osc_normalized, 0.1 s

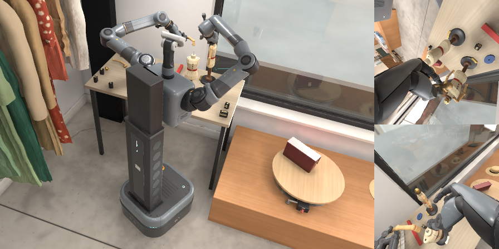R 477 107 461, 20 70 -69, 82 -50 -27, 30, tips 17 15 124, 26 78 125, 6 44 75, -13 40 67. L 495 295 382, 92 -15 -37, 35 74 57, 0, tips 17 -35 124, 24 -57 125, 6 -45 64, -14 -43 56. Base. Camera -967 -1007 1428, 57 47 -68, 69 -72 8

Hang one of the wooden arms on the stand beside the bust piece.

[0.000, 0.000, 0.000, 0.000, 0.000, 0.000, 0.38, 0.000, 0.000, 0.000, 0.000, 0.000, 0.000, 0.000, 0.000, 0.000, 0.000, 0.000, 0.000, 0.017, -0.078, 0.050, -0.046, -0.028, 0.037, 1.00, 0.000, 0.000, 0.000, 0.000, 0.000, 0.000, 0.000, 0.000, 0.000, 0.000, 0.000, 0.000, 0.000, 0.000, 0.000]
